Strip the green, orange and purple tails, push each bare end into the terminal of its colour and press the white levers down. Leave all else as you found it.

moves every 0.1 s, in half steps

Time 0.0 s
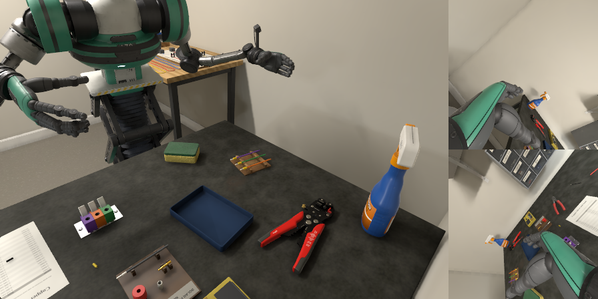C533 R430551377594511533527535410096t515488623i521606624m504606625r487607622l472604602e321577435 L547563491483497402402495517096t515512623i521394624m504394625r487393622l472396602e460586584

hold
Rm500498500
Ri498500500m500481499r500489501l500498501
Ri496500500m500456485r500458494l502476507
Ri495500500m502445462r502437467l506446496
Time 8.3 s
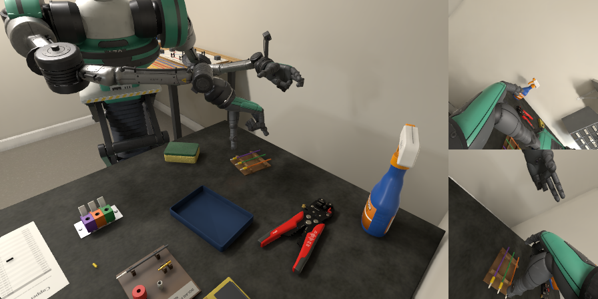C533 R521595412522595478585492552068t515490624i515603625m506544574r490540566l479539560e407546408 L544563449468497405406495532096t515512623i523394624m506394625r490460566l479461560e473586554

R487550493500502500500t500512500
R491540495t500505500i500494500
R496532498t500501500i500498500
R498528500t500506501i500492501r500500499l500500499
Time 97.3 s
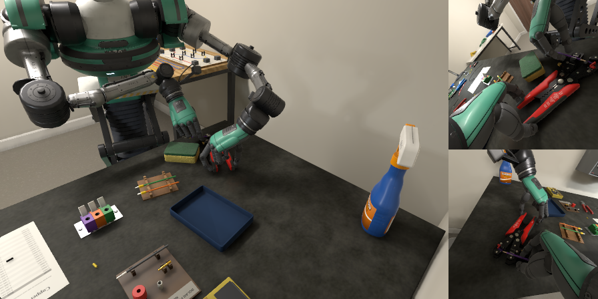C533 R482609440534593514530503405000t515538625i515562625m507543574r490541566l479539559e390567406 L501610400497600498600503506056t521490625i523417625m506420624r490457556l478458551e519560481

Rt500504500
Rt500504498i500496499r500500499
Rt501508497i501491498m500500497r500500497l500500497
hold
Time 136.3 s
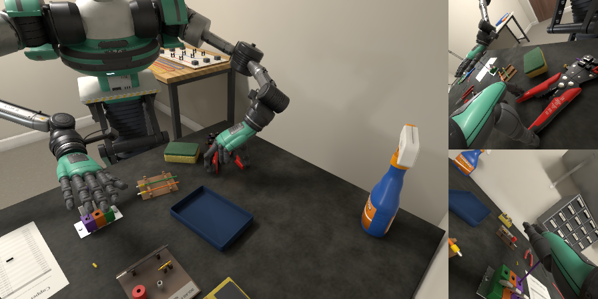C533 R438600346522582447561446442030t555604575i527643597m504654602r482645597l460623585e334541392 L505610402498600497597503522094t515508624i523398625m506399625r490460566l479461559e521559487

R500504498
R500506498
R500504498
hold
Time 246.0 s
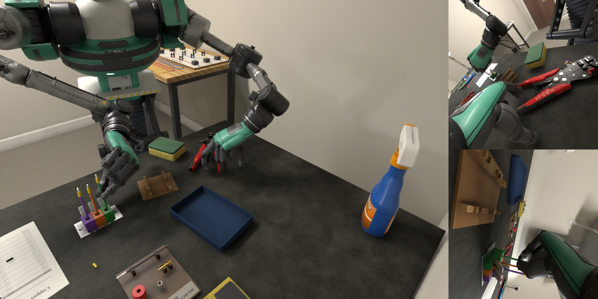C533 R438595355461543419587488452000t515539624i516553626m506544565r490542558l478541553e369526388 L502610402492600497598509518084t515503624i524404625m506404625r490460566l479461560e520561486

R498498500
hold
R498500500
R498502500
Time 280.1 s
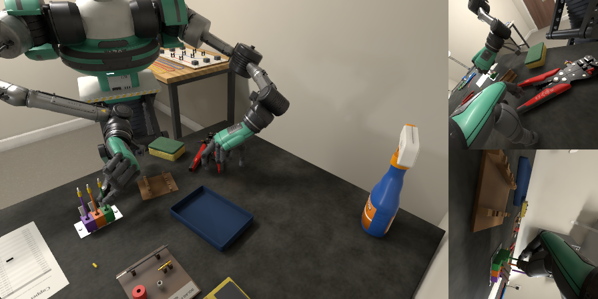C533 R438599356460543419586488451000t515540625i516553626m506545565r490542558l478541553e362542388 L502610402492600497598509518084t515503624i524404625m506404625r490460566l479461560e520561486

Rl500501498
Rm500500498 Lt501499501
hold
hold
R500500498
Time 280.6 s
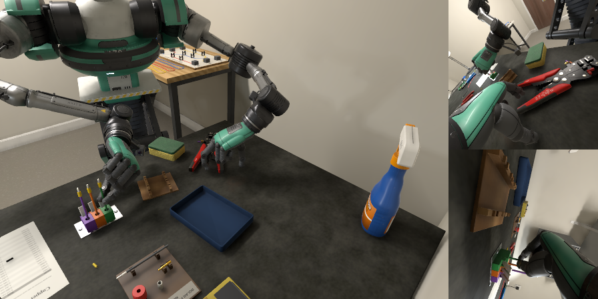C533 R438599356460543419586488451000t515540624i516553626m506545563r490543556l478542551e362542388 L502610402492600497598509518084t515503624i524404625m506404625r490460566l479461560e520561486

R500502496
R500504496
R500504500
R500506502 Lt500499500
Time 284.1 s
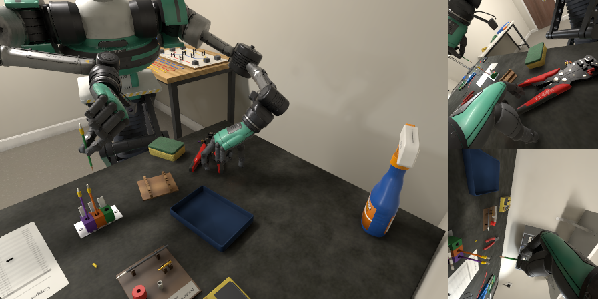C533 R438567356460543419586488451000t516540625i518553626m506545563r490543556l478542551e356526387 L502610402492600497598509518084t515503625i524404625m506404625r490460566l479461560e520561486

R500564500
R500576500
R500580500e514532501 Lt500500499
R500576500e514530501
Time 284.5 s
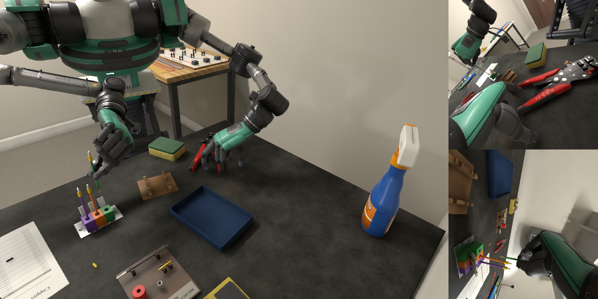C533 R438583355460543419586488451000t516540625i518553626m506545563r490543556l478542551e358533387 L502610402492600497598509518084t515502624i524404625m506404625r490460566l479461560e520561486

R500562502e512526501
R500546502
R500522500
hold
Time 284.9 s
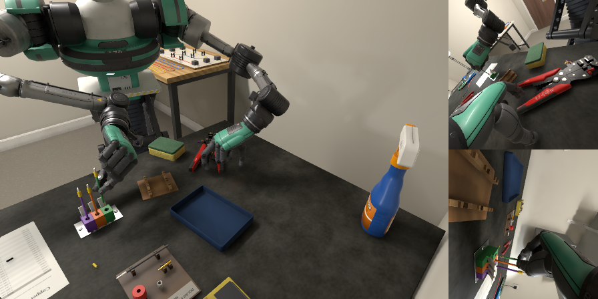C533 R438591355460543419586488451000t516540625i518553626m506545563r490543556l478542551e361538387 L502610402492600497598509518084t515503624i524404625m506404625r490460566l479461560e520561486

hold
hold
R498500500499498494500 Lt500500501
R498500502499498488500t505514495
R496502502499500490500
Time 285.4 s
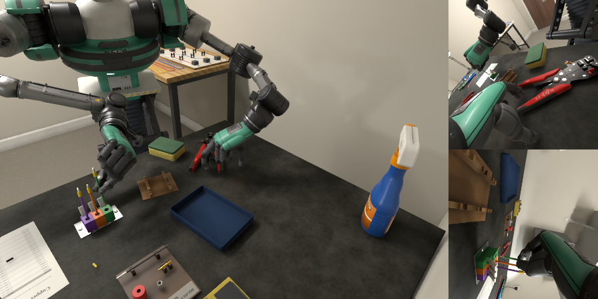C533 R438591356463545418586483452000t516540625i518553626m506545563r490543556l478542551e359538387 L502610402492600497598509518084t515503625i524404625m506404625r490460566l479461560e520561486

R498504500
R500518500
R502528500
R500524500
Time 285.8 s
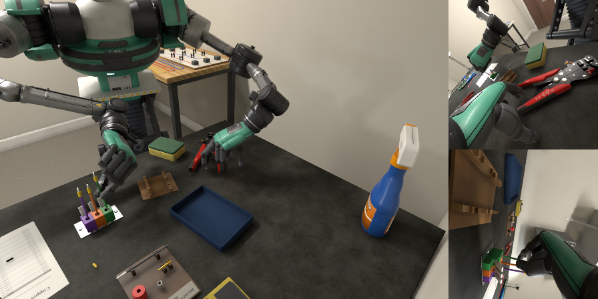C533 R438595356463545419586483452000t517540625i518553626m506545563r490543556l478542551e359540388 L502610402492600497598509518084t515502625i524404625m506404625r490460566l479461560e520561486

R500508500
hold
Lt499501499
hold
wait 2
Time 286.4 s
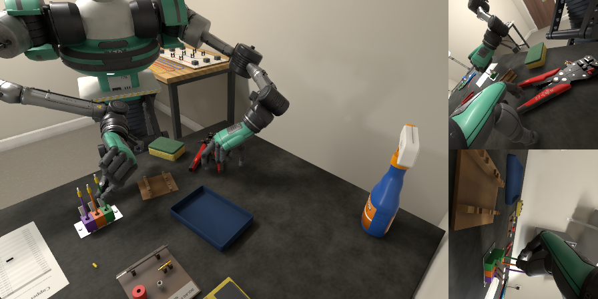C533 R438595356463545418586483452000t517540625i518553626m506545563r490543556l478542551e360541388 L502610402492600497598509518084t515503624i524404625m506404625r490460566l479461560e520561486

hold
R500504500t503513495i500487495
R500508500t503512496i500489496
R500512502t502511496i500490496
R500510502t503510497
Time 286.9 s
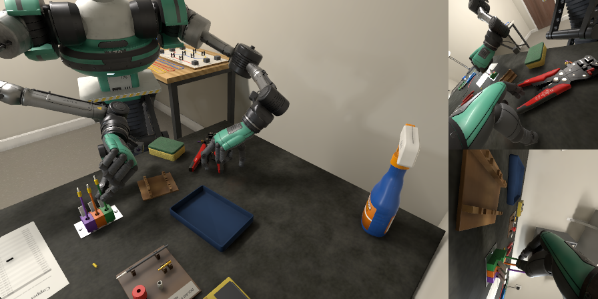C533 R438597356463545418586483452000t516540625i516554626m506545563r490543556l478542551e360542388 L502610402492600497598509518084t515503624i524404625m506404625r490460566l479461560e520561486

R500510500t503509497i502491497
R500506500i501491497m500500501
R500506500i501492497l500500501
R500504500i501491497r500500501
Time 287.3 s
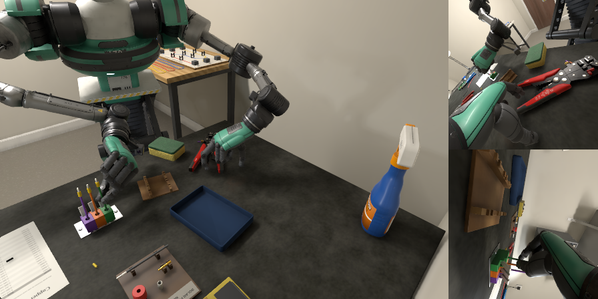C533 R438598356463545419586483452000t516540625i516554626m506545563r490543556l478542551e360542388 L502610402492600497598509518084t515503624i524404625m506404625r490460566l479461560e520561486

R500504500m500500501l501499501 Lt500500501
Rt502506498i501494498
Rt500502499i500498499r500500499l500500499
Rt500499500i500501500m500500499l499501499
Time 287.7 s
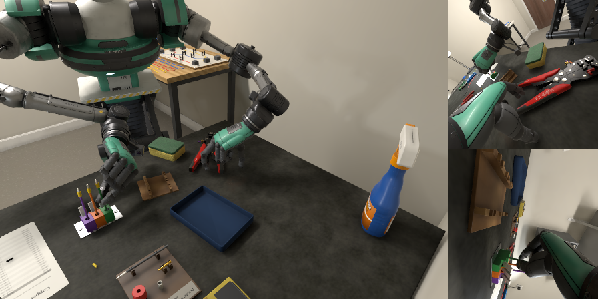C533 R437599356463545418586483452000t515539625i516554626m506545564r490542557l478541552e360543388 L502610402492600497598509518084t515503625i524404625m506404625r490460566l479461560e520561486

Rt500499500m500500499
Rt501498500i500502500
Rt501498500i500502500 Lt500500499
Rt500495500i499506500m500500502r500500502l501500501
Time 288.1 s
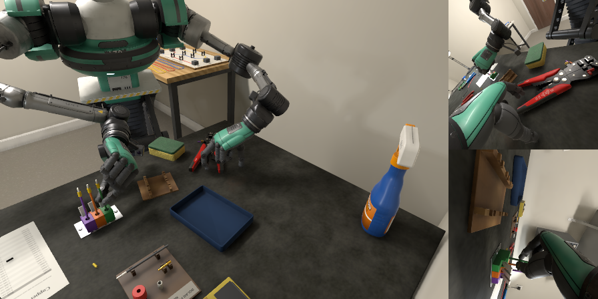C533 R438599356463545418586483452000t516537625i516556626m507545564r490542556l477542551e360543388 L502610402492600497598509518084t515503625i524404625m506404625r490460566l479461560e520561486

Rt500495500m500499505r500497503l501499503
Rm500499504r500498506l501498505
Rt500498500m500498505r500499504l500499503
Rm500498504r500500503l501498503
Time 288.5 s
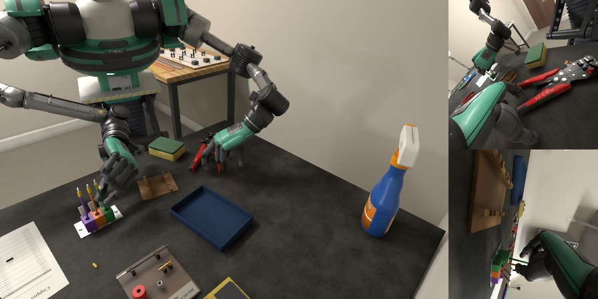C533 R438599356463545418586483452005t516532625i515561626m507543569r490540562l478540556e360543388 L502610402492600497598509518084t515503624i524404625m506404625r490460566l479461560e520561486

Rr500500502l501499503
Rm500500502r500500502l501499503
Rr500500502
Rm500501501r500500502l500500501
Rm500501501r500500502l500500501
Rm500501501 Lt500499501
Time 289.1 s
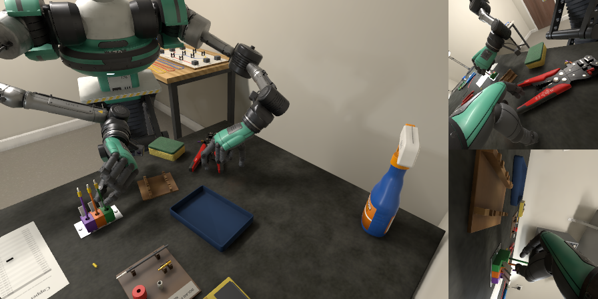C533 R438599356463545418586483452005t516532625i515562626m507543573r490540566l479539559e360543388 L502610402492600497598509518084t515503624i524404625m506404625r490460566l479461560e520561486

Rm499501501
Rm499501501
R502498504
R509496515e514496501
R517492529502500496500e518498500
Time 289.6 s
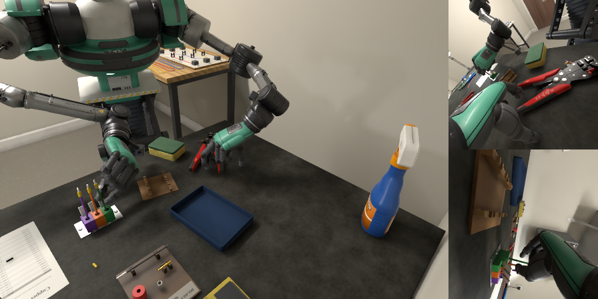C533 R438599357463545419586483452006t516532625i515562626m506544574r490540566l479539560e361543388 L502610402492600497598509518084t515503625i524404625m506404625r490460566l479461560e520561486

R517480531509500487500e504496500
R512470525516500476500e480492498
R507458513523498466500e458486498 Lt500500499
R507456505528498459500e444486499
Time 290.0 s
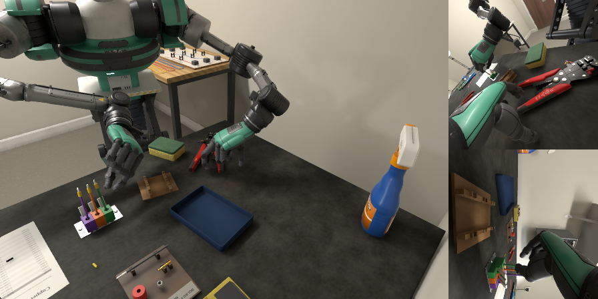C533 R441594362471557423583475450006t516532625i515562626m506544574r490540566l479539560e358541388 L502610402492600497598509518084t515502625i524404625m506404625r490460566l479461560e520561486

R505456493532498455500e438488502
R508462483532498455500e438492504
R509468469532498455500e440496508 Lt501499500
R512472461532498455500e447498509
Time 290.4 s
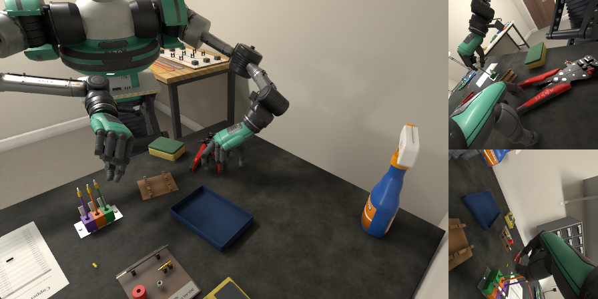C533 R444587360494579439574462444006t516532625i515562626m506544574r490540566l479539560e346539389 L502610402492600497598509518084t515503624i524404625m506404625r490460566l479461560e520561486

R512476459530498455500e453500511 Lt501499501
R510480463526498459500e461504510
R507484469521500468500e471504509
R506490477516500476500
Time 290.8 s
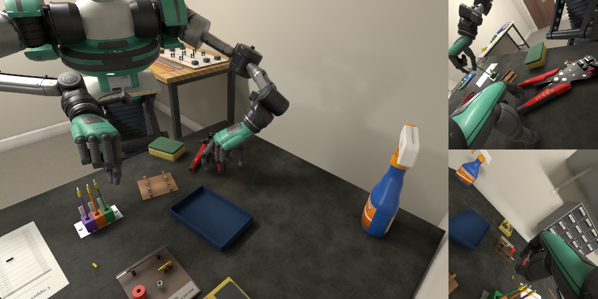C533 R447583353516587453563455437006t516532625i515562626m506544574r490540566l479539560e338539390 L502610402492600497598509518084t515503624i524404625m506404625r490460566l479461560e520561486

R503494488
hold
hold
hold
Rt504502500i500505500m500500501 Lt499500500
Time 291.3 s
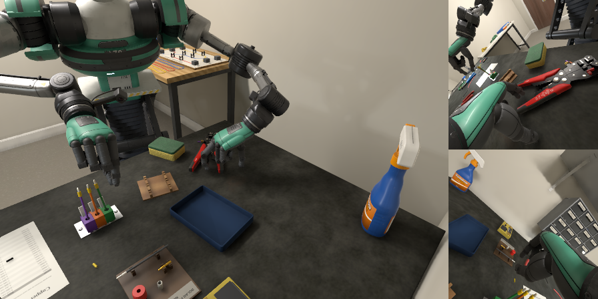C533 R448582351523588458560453435006t516532625i515562626m506544574r490540566l479539560e337540391 L502610402492600497598509518084t515503625i524404625m506404625r490460566l479461560e520561486

Rt526512497i499521501m500502517r500499505l500500501
Rt545530484i502553492m498527545r498509535l499501516
Rt544546469i506567477m496578544r493552553l493522540
Rt520553458i509553474m499604507r492596529l482565535
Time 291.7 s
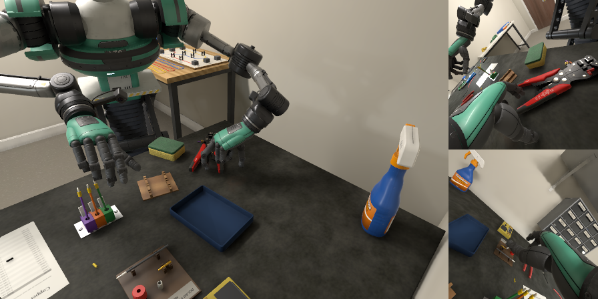C533 R448582351523588458560453435026t567569603i519624613m502596627r485569617l476549592e337540391 L502610402492600497598509518084t515503625i524404625m506404625r490460566l479461560e520561486

Rt496543464i509528480r495587499l481579507
Rt490524479i506511490l486557486
Rt492511491i503505495m501509491r501513490l497523485
Rt495504497r500508492l501507493 Lt500500499
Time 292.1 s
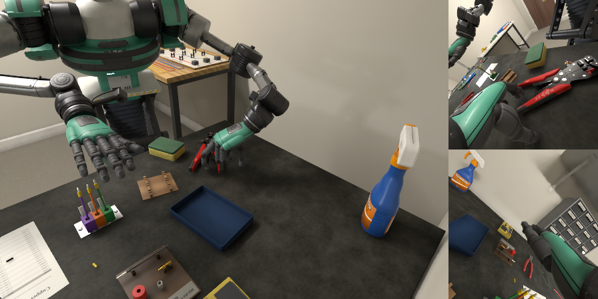C533 R448582351523588458560453435030t560602574i526642598m504651604r483638604l459620588e337540391 L502610402492600497598509518084t515503625i524404625m506404625r490460566l479461560e520561486

R496512498t496502500r500507494
R487534493
R477556488t496501501r500501498
R468570485t500500501
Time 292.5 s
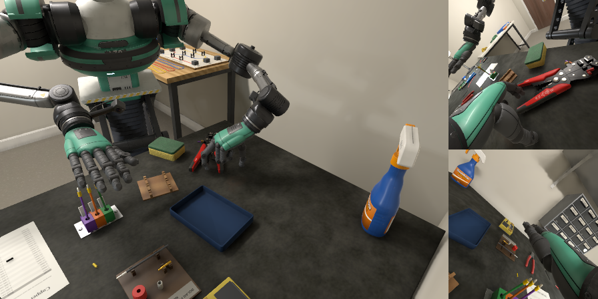C533 R445590350523588458560453435029t555604574i526643597m504653602r483644599l460623585e335542392 L502610402492600497598509518084t515503624i524404625m506404625r490460566l479461560e520561486

R471572487e483520510 Lt500500501
R477562490r500499500e491518507
R487546495t499501500r499503496
R494538499t500501499
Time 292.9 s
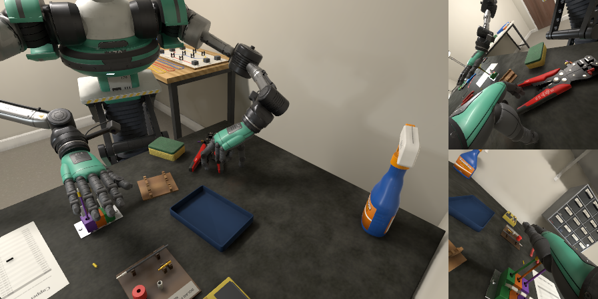C533 R441601348523588458560453435029t556604575i526643597m504653602r483641603l460623585e333547394 L502610402492600497598509518084t515503624i524404625m506404625r490460566l479461560e520561486

R500528500 Lt500499500
R502520500t499500500
R502512500t501500500r500503496
R502508498t500500501r500499500
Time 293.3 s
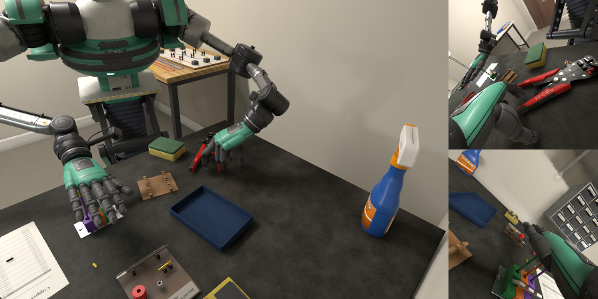C533 R441605348523588458560453435029t556604574i526643597m504653602r483642601l460623585e334549394 L502610402492600497598509518084t515502624i524404625m506404625r490460566l479461560e520561486

R504506496r500503496
R505506493t499500500
R506508495
R504512498
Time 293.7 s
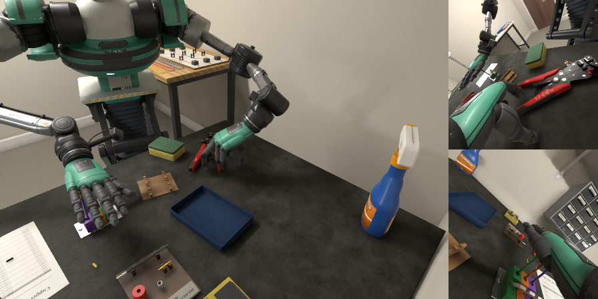C533 R442605347523588458560453435029t555604574i526643597m504653602r483642601l460623585e335549394 L502610402492600497598509518084t515503624i524404625m506404625r490460566l479461560e520561486

R500514500
hold
hold
hold
R500502500
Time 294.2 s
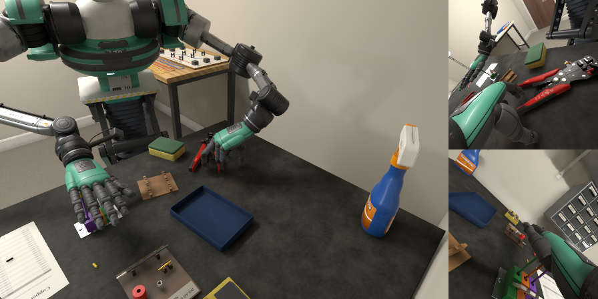C533 R442605347523588458560453435029t555604574i526643597m504653602r483642601l460623585e335550394 L502610402492600497598509518084t515503624i524404625m506404625r490460566l479461560e520561486

R498492500r500499500 Lt501500500
R496480502r500503496
R493470509
R482460522500500498500e474476504
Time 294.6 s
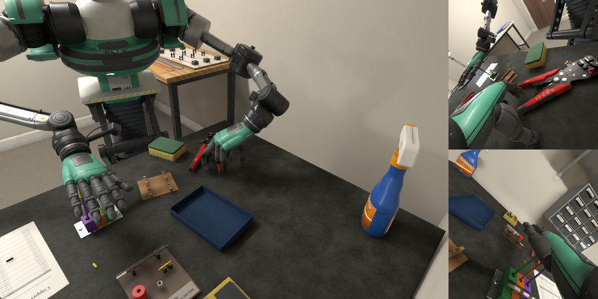C533 R441601348523588458560453435029t555604574i526643597m504653602r483642602l460623585e333548394 L502610402492600497598509518084t516503624i524404625m506404625r490460566l479461560e520561486

R469454535502500500500
R455460553508498499500 Lt499500500
R444472566512498501500
R437482572514498501500
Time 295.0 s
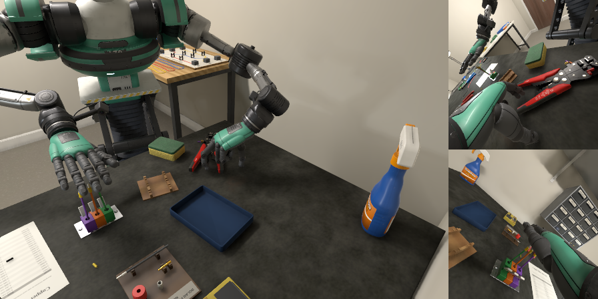C533 R433595358523589462560456434029t555604574i526643597m504653602r483642601l460623585e323543397 L502610402492600497598509518084t515503624i524404625m506404625r490460566l479461560e520561486

R435486575516500500500
R437494574516500500500
R442506568514498501500
R460536546510498501500e468492527
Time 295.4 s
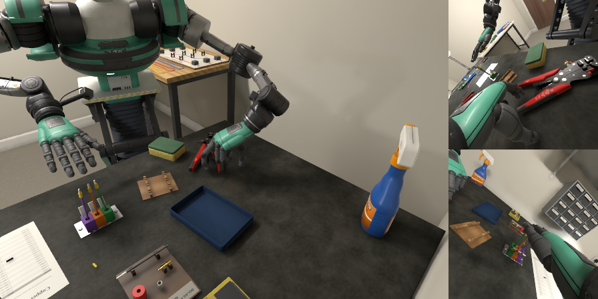C533 R419594374524593471561463430029t555604574i526643597m504653602r483642601l460623585e310540406 L502610402492600497598509518084t515503624i524404625m506404625r490460566l479461560e520561486

R480562522
R495566507
R498552504
R498526502
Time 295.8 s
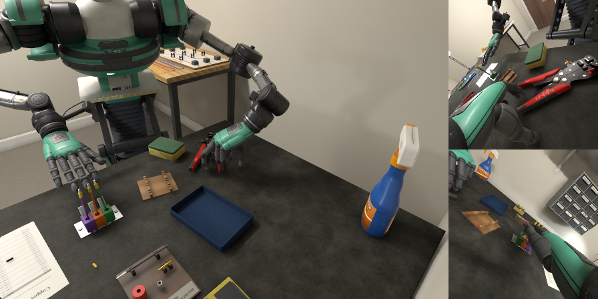C533 R417606376523593473561464429029t555604574i526643597m504653602r483642601l460623585e309542407 L502610402492600497598509518084t515503624i524404625m506404625r490460566l479461560e520561486

hold
R500500500
hold
hold
R504518496
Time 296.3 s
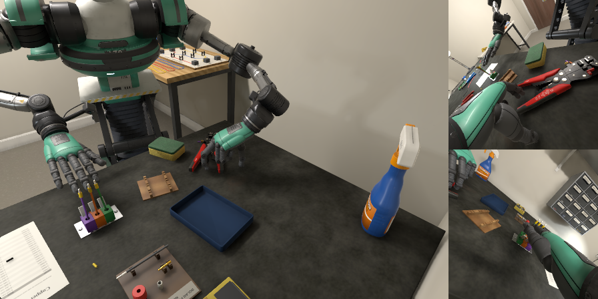C533 R417606376523593473561464429029t555604574i526643597m504653602r483642601l460623585e309543407 L502610402492600497598509518084t515503624i524404625m506404625r490460566l479461560e520561486

R507534491
R509542491r500499500
R507536493r499503496
R502530498
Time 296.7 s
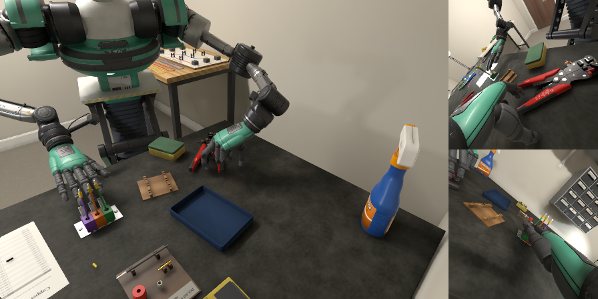C533 R419614374523593473561464429029t555604574i526643597m504653602r483641602l460623585e312546405 L502610402492600497598509518084t515503624i524404625m506404625r490460566l479461560e520561486

R500526502
R498526502r500503496
R496528502i501500500r500498502
R496530502r500500499
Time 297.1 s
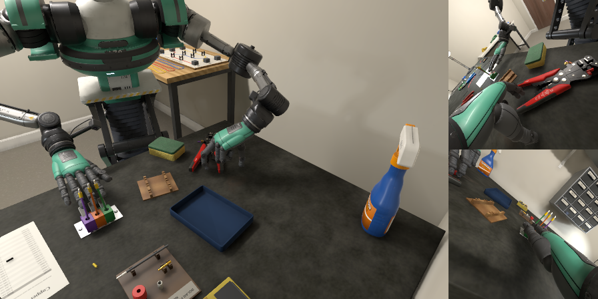C533 R418618375525592471560462430032t555604574i527647593m504655599r482643600l460623585e313548405 L502610402492600497598509518084t515503624i524404625m506404625r490460566l479461560e520561486

R496530502i500497504
R496524502i499496505m500498503r500503495
R498512500r500502495
Ri498497503m500497504
